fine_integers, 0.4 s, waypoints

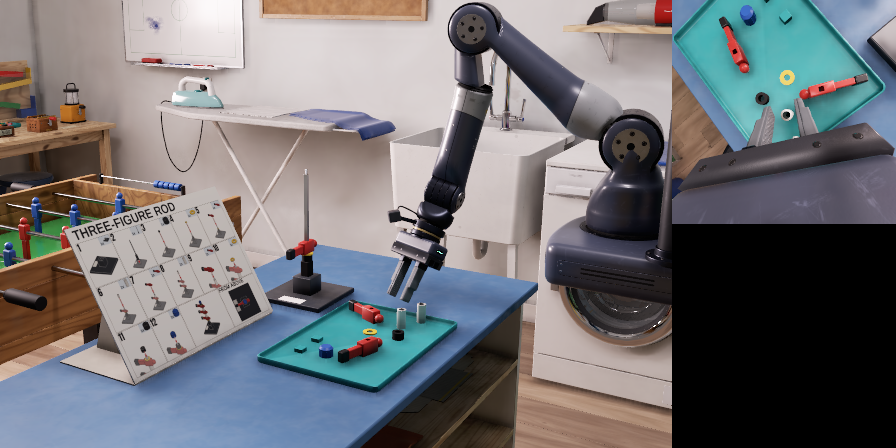R 452 178 820, 20 46 -86, 92 -39 1, 32. Base. Camera -308 1640 1407, 51 -82 -26, -85 -53 0
45177,17777,82026,-23223,-15457,-6335,3150,0,0,0

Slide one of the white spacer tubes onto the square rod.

44904,17747,77760,-23207,-15387,-6157,3151,-6,0,0
